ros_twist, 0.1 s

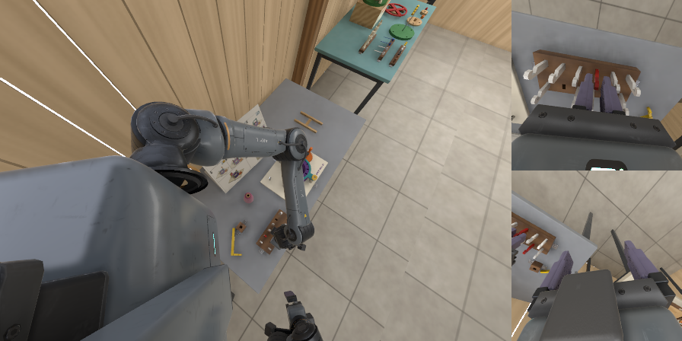R 254 -197 220, 0 0 -100, 0 -100 0, 94. L 277 48 78, 0 1 -100, -73 -68 -1, 17. Base. Head 80 68. Camera 170 56 954, 6 37 -93, 98 -17 0

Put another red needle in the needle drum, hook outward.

right_twist: {linear: {x: 0.000, y: 0.000, z: 0.000}, angular: {x: 0.00, y: 0.00, z: 0.00}}
right_gripper: {position: 0.094}
left_twist: {linear: {x: 0.000, y: 0.000, z: 0.000}, angular: {x: 0.00, y: 0.00, z: 0.00}}
left_gripper: {position: 0.000}
cmd_vel: {linear: {x: 0.000, y: 0.000}, angular: {z: 0.00}}
head: {pan: 0.00, tilt: 0.00}
